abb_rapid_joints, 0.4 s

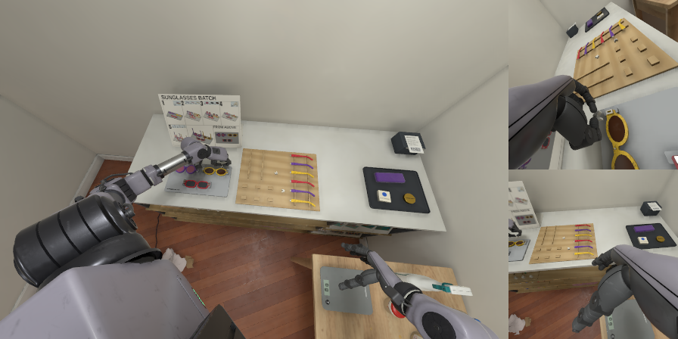R joints 9 31 117 -120 100 -158, 365 -174 1145, -43 38 -82, 90 28 -34, 96, tips 15 -12 123, 26 105 124, 5 106 125, -16 106 122, -40 102 103. L joints -15 42 93 66 -46 -43, 373 458 891, 0 1 -100, -85 53 1, 3, tips 15 -32 109, 22 -55 111, 5 -45 64, -12 -43 57, -28 -40 51. Torso joints 716. Base. Head 46 65. Camera 202 43 1727, 29 30 -91, 71 -70 0
T_ROB_R: MoveAbsJ [8.7,31.0,117.3,-119.7,100.2,-158.5], vmax, fine, tool0;
T_ROB_R: g_MoveTo 96.0;
T_ROB_R: Set_thumb [15.0,-12.1,123.1];
T_ROB_R: Set_index [25.9,105.4,124.4];
T_ROB_R: Set_middle [5.0,106.3,125.3];
T_ROB_R: Set_ring [-16.1,106.2,121.7];
T_ROB_R: Set_little [-39.7,102.0,103.2];
T_ROB_L: MoveAbsJ [-15.4,42.4,92.6,66.1,-46.3,-42.6], vmax, fine, tool0;
T_ROB_L: g_MoveTo 2.6;
T_ROB_L: Set_thumb [15.4,-32.4,108.5];
T_ROB_L: Set_index [21.6,-55.3,110.5];
T_ROB_L: Set_middle [5.0,-44.5,64.2];
T_ROB_L: Set_ring [-11.7,-42.8,57.1];
T_ROB_L: Set_little [-27.6,-39.6,51.4];
Set_torso [716.3];
Set_base [0.0,0.0,0.0];
Set_head [45.5,65.1];

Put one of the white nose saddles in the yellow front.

T_ROB_R: MoveAbsJ [8.7,30.9,117.3,-119.8,100.3,-158.5], vmax, fine, tool0;
T_ROB_R: Set_thumb [15.0,-12.0,123.1];
T_ROB_R: Set_ring [-16.1,106.2,121.8];
T_ROB_L: MoveAbsJ [-18.7,45.3,86.1,79.0,-42.6,-57.0], vmax, fine, tool0;
T_ROB_L: g_MoveTo 0.0;
T_ROB_L: Set_thumb [16.4,-35.4,106.5];
T_ROB_L: Set_index [21.6,-52.3,108.5];
T_ROB_L: Set_middle [5.0,-44.6,65.8];
T_ROB_L: Set_ring [-11.7,-41.8,58.2];
T_ROB_L: Set_little [-27.6,-39.6,52.9];
Set_base [0.1,-0.1,0.0];
